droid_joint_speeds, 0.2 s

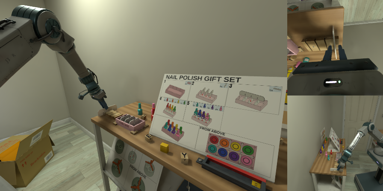R joints -6 46 19 87 -45 37 67, 692 158 54, 37 -11 -92, 28 96 0, 21. Torso joints 519. Base. Camera 100 -441 341, 85 45 -27, 45 -89 -6

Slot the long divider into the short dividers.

[-0.03, 0.06, -0.05, 0.00, -0.03, -0.06, 0.04, 0.81, 0.000, 0.000, 0.000, 0.00]
